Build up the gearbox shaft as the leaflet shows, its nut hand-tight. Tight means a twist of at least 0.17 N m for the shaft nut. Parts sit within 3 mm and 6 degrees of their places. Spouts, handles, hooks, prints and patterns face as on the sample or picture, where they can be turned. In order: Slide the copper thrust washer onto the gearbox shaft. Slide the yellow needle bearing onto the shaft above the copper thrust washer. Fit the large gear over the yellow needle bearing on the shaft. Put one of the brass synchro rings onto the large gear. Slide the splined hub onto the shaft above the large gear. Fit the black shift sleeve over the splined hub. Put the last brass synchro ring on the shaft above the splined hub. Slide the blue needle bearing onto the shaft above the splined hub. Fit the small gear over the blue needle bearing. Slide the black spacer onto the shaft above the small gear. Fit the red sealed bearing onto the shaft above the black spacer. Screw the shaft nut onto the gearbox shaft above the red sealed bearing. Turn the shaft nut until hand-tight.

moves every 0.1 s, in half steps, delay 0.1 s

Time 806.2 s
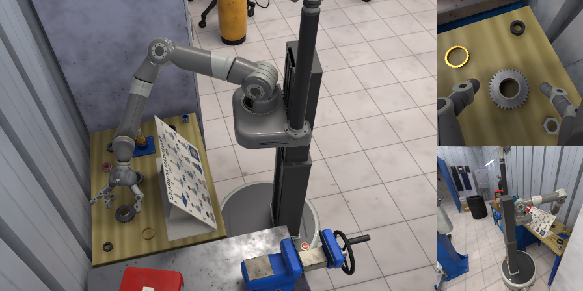C549 R377868484488582444402500522103t500436676i530624657m500562678r470625656e431742575

R500530502m500496500
R500520502t500502500m500496500
R500510500t500502500m500496500
Rt500503500m500496500
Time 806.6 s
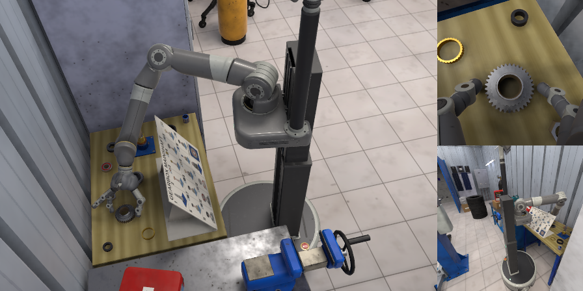C549 R377874484488582444402500522095t500439676i530624657m500557678r470625656e431746575

Rt500503500m500496500
Rt500503500m500495500
Rt500503500m500495500
Rt500503500m500495500
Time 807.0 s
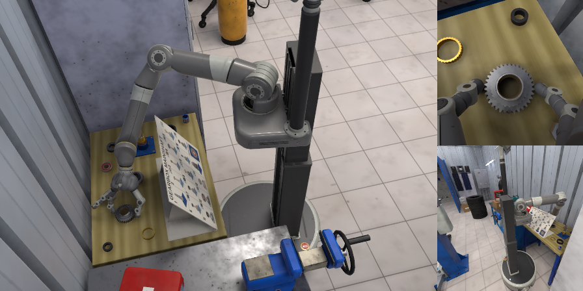C549 R377874484487582444403500522086t500443676i530624657m500551678r470625656e431746575

Rt500503500m500495500
Rt500504500m500500499
Rt500505500m500501500
Rt500505500i500499500m500491499r500498501
Rt500515499i500495504m500473496r500494505
Rt500525496i500493506m500458490r500493506
Rt500528495i500492506m500457488r500492506
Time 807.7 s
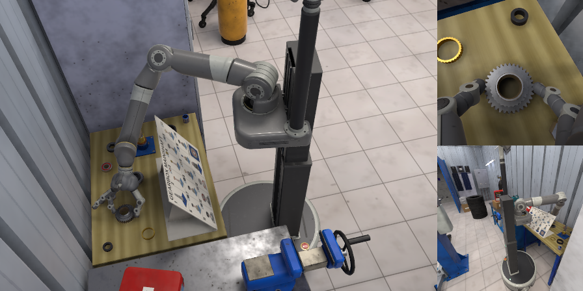C549 R377874484488582444402500522079t500446676i530620660m500548678r470621660e431746575

Rt500531495i500492506m500456488r500492506
Ri500492506r500492506
Ri500492505r500492505
R500498500i500492505r500492505
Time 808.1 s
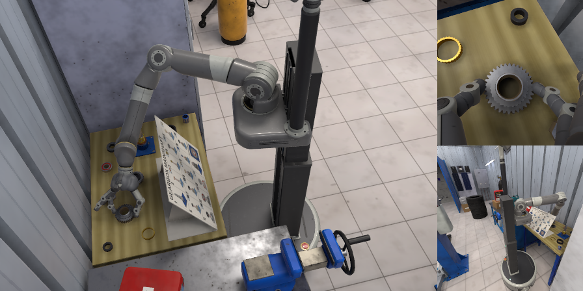C549 R377874484487582444403500522078t500446676i530611667m500548678r470615664e431746574

R502484500i500492505r500492505
R503464504i500492505r500492505
R499438520498506500500i500492505r500492505
R494418543500514500500i500492504r500492505
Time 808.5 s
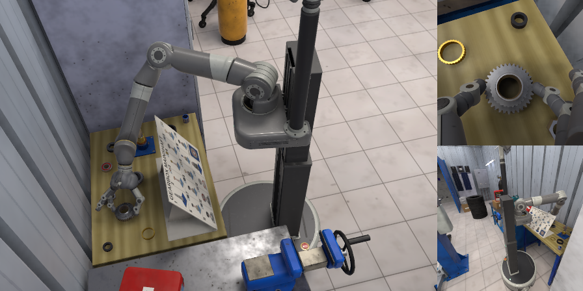C549 R377867485486582445403500524078t500447676i530601673m500548678r470607669e432740576

R493416566500520500500r500493504
R493422580500524500500r500493504
R495432590500528498500i500497501r500493504
R495436592502528498500
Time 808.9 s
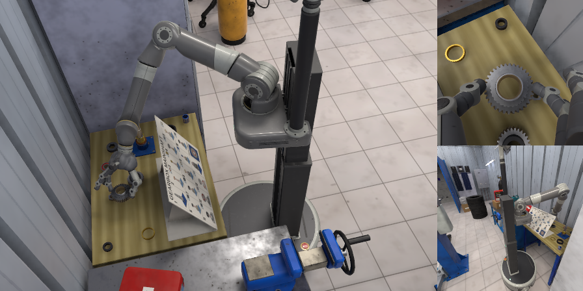C549 R375851502476582448409500542078t500447676i530596676m500548678r470599674e441722585

R498442593502530498500
R498444593502530500500
R500446597502530500500
R500446597500532498500
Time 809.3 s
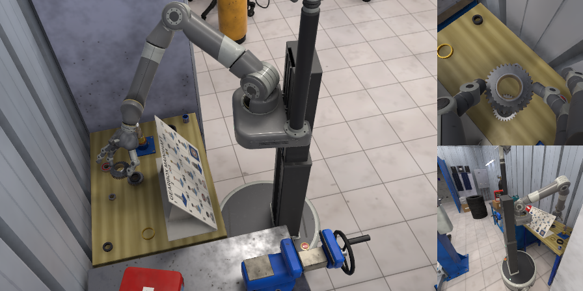C549 R375839523465583456421499562078t500446676i530594676m500548678r470595676e452707591

R502450597500532498500
R502452599502532498500
R507456600502534500500
R511460600500534500500
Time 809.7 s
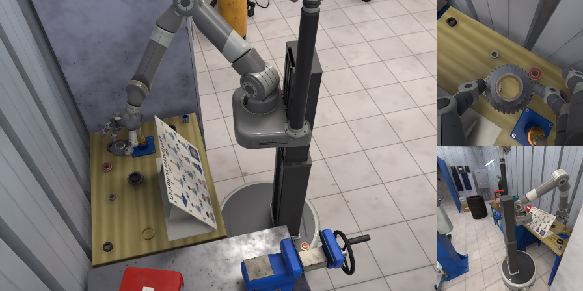C549 R375829545456584467440500580079t500446676i530594676m500548678r470595676e465696594

R519466600500536500500
R527474601500538502500
R538488595500536502500
R543500589498534502500
